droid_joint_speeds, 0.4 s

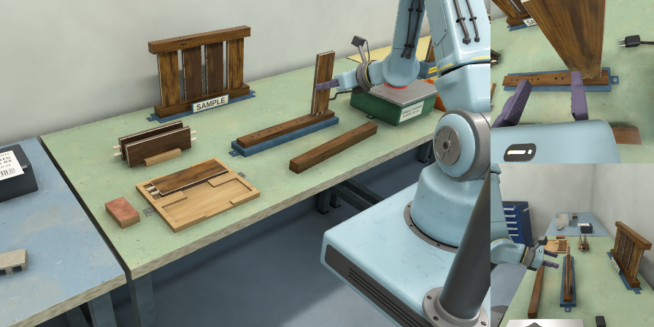R joints 25 38 -11 130 109 72 0, 546 -183 154, 88 17 -44, 15 -99 -7, 61. Torso joints 536. Base. Camera -206 688 592, 67 -51 -53, -59 -81 2

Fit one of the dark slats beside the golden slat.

[-0.32, -0.47, 0.03, 0.17, -0.43, -0.64, 0.59, 0.24, 0.000, 0.000, 0.000, 0.000]
